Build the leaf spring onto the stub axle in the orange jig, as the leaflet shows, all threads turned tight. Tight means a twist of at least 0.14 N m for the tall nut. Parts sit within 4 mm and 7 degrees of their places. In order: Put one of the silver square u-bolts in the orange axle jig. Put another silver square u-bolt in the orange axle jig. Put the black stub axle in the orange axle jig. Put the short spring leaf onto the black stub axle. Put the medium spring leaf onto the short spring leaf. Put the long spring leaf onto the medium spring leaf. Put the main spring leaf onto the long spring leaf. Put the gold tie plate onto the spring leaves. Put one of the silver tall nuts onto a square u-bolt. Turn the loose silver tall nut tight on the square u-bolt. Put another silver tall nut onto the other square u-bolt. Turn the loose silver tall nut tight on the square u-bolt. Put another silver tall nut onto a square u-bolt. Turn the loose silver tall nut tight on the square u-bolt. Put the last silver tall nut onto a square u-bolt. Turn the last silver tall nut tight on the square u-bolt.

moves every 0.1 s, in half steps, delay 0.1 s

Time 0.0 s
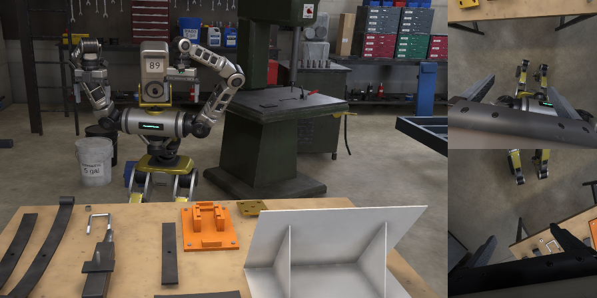C519 R376598653500600500599500485110e347569713 L462595663500600500401500515110e514574699

hold
R500496500 L500496500
R500484500e500484500 L500484500e500484500
R500470500e500468500 L500470500e500468500
R500458500e500458500 L500458500e500458500
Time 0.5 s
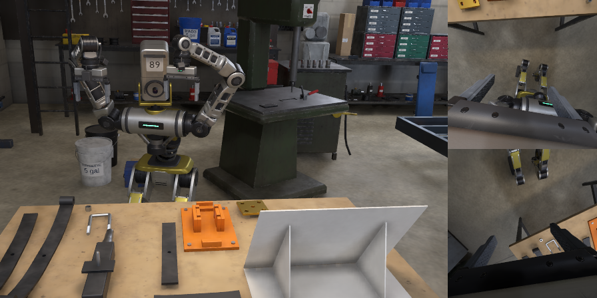C519 R376595653500600500599500485110e347569713 L462592663500600500401500515110e514573699

R500448500e503458497 L500448500e496456499
R500448500e504458498 L500448500e494454501
R500456500e501458498 L500456500e497458500
R500460500e500458500 L500460500e500460500
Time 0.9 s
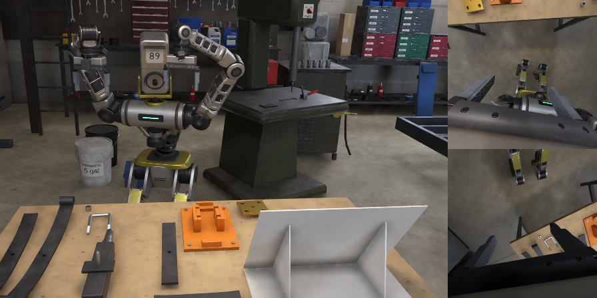C519 R376585653500600500599500485110e348560713 L462582663500600500401500515110e513564699

R500460500e500458500 L500460500e501460498
R500458500e500458500 L500458500e500458500
R500458500e500458500 L500458500e500458500
R500460500e500458500 L500460500e500458500
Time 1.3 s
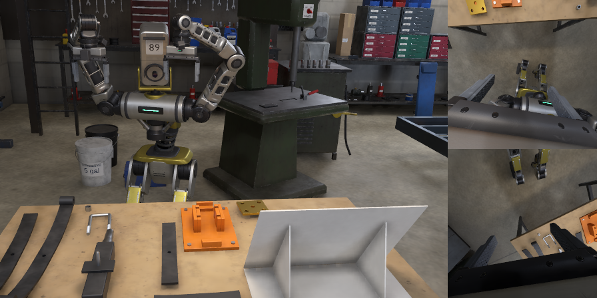C519 R376576653500600500599500485110e348551713 L462573663500600500401500515110e513555699

R500462500e499458502 L500462500e502460501
R500466500e496458502 L500466500e504460501
R500476500e495464503 L500476500e506468499
hold
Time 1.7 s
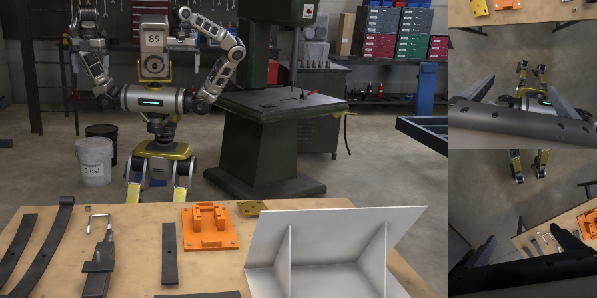C519 R376568653500600500599500485110e347542713 L461565663500600500401500515110e513546699

hold
hold
hold
hold
B500500501
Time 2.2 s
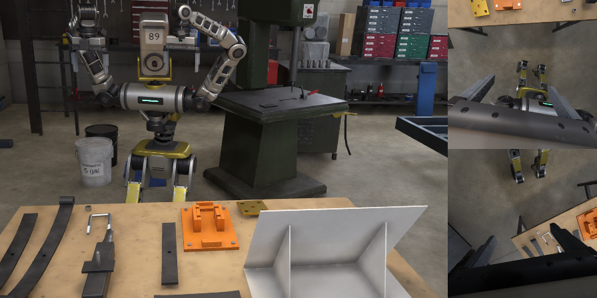C519 R376568653500600500599500485110e347540713 L462565663500600500401500515110e514544699

B501500506
B502500515
B503500526
B504500536
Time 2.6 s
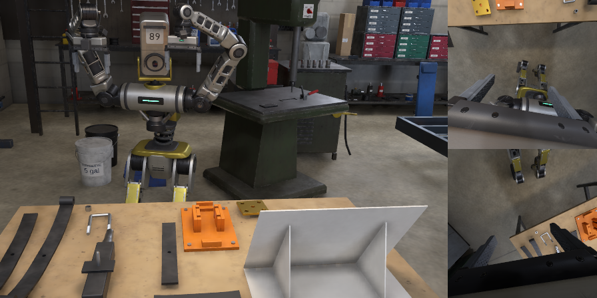C519 R379568651500600500599500488110e348540711 L464565664500600500401500512110e514544700

L502500501 B505500545
R501500498 B506500553
B507501560
R503500500 B508501567
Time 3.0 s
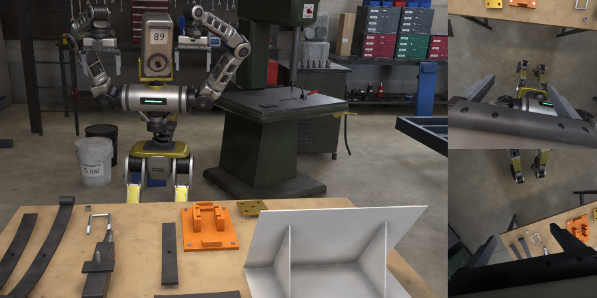C519 R391568643500600500600500502110e352540699 L474565667500600500400500498110e519544710

L503500500 B508501572
B509500577
B509500580
B509501582
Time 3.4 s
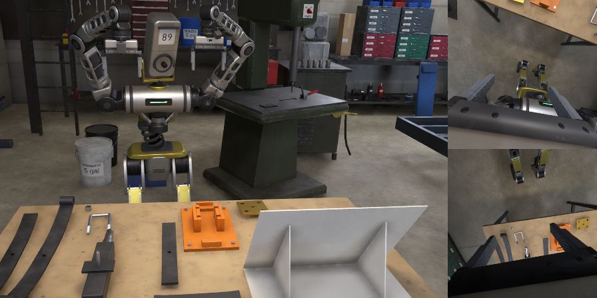C519 R414568634500600500597500524110e362540681 L489565676500600500403500476110e523544727

B509501582
B510501582
B510500580
B509500577
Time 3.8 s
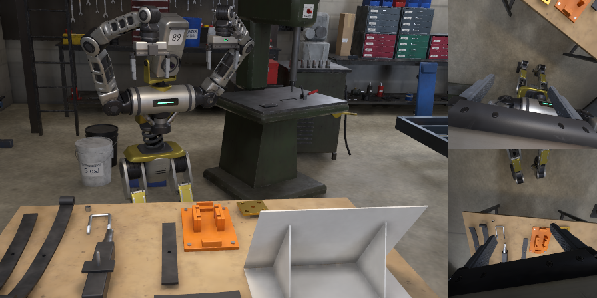C519 R440568630500600500589500546110e378540664 L503565689500600500412500453110e524544747

B508501573
B508501568
B507501561
B506500554
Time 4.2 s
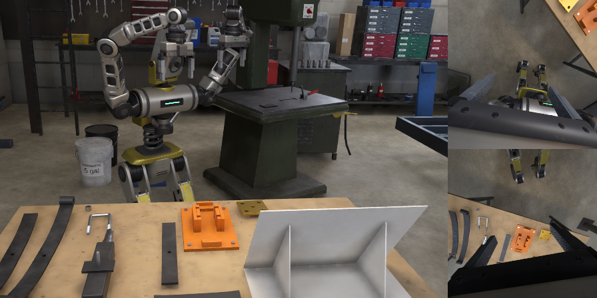C519 R463567632500600500577500564110e396540651 L512565703500600500423500436110e520544764

B505500546
B504500537
R498500499 L498500499 B503500527
B502500518
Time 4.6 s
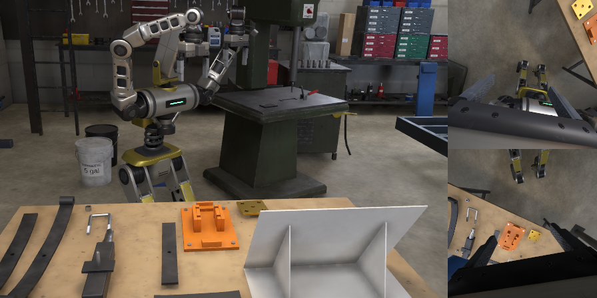C519 R476568636500600500568500573110e409540646 L515565712500600500432500427110e515544775

hold
R498500499 B505500496
B513500484
B523499473
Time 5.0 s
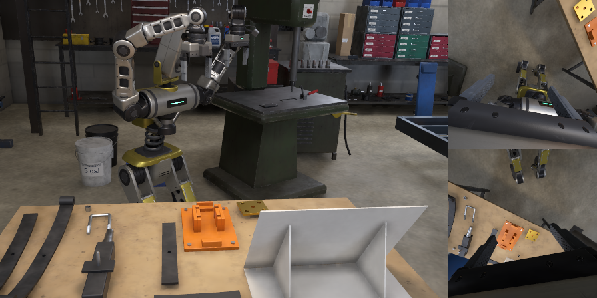C519 R478567635500600500567500574110e412540644 L516565712500600500433500426110e515544776

L504502493 B532499462
R500502497 B541498451
B548498441
R500500497 B555497434
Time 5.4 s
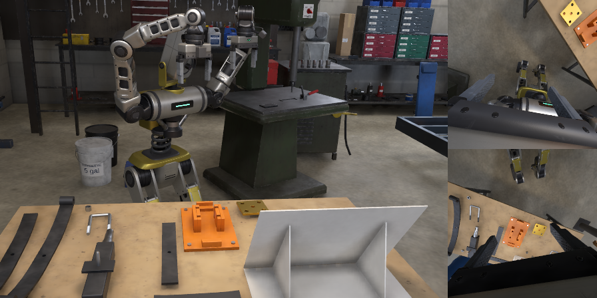C519 R476568620500600500576500565110e412540638 L524565691500600500424500435110e529544758

R500500497 B559496428
B563495424
B565495421
B566495420
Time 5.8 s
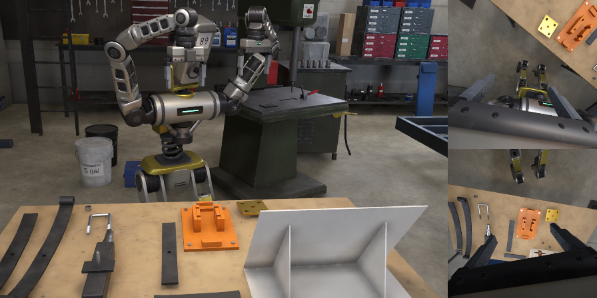C519 R470567593500600500588500547110e410540626 L532565653500600500412500452110e550544719

B564495421
L498500499 B562496424
B558496429
B553497436
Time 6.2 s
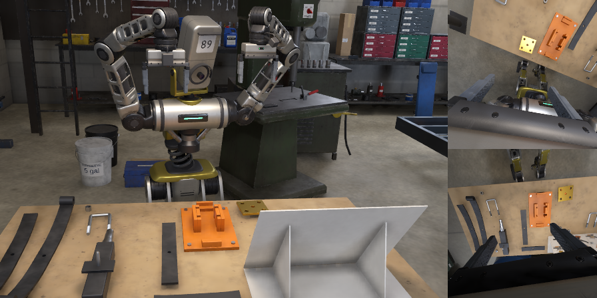C519 R457568568500600500597500526110e406540613 L531565611500600500403500474110e563544671

B546497444
B538498454
B529499464
L502498504 B520500475
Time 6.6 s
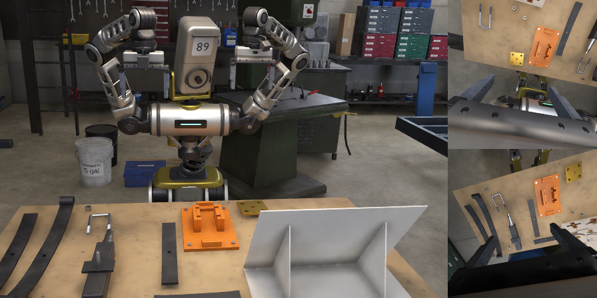C519 R444568552500600500599500510110e401540604 L524565583500600500401500489110e566544634

B510500487
R503498503
L501500506
hold
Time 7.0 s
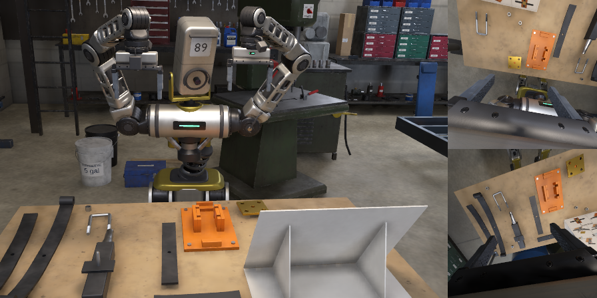C519 R441567549500600500600500507110e400540602 L523565578500600500400500493110e566544624

hold
hold
hold
hold
hold
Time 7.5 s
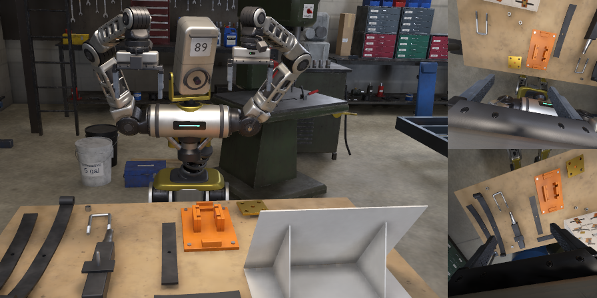C519 R442567550500600500600500507110e400540602 L523565578500600500400500493110e566544625

L506498499500496500500
L511498499499490502500
L518496500496484502500
L526494501495476503500
L534490503495470503500e511504527
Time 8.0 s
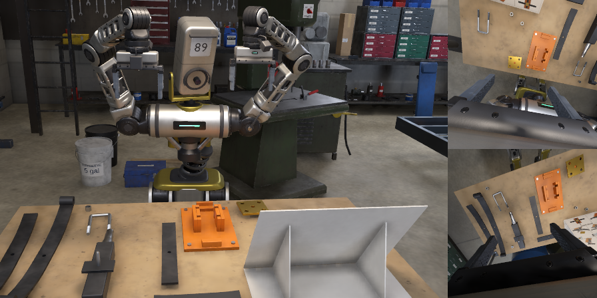C519 R442567549500600500600500507110e400540602 L525564578499600499401499486110e567545626

L541490503493464505500e513504534
L549490504494458508500e519508537
L557490506492454509500e522512539
L566492508494448510500e522516542
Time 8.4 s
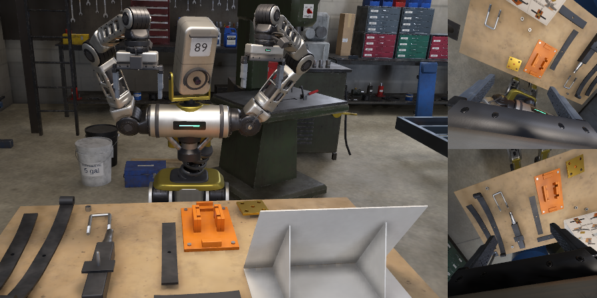C519 R442567549500600500600500507110e400540602 L533562579496600494408494461110e570546633

L571494512493442512500e525520545
L577496514494438516500e528524547
L580500517495436519500e530530548
L584506521496434523500e530536548
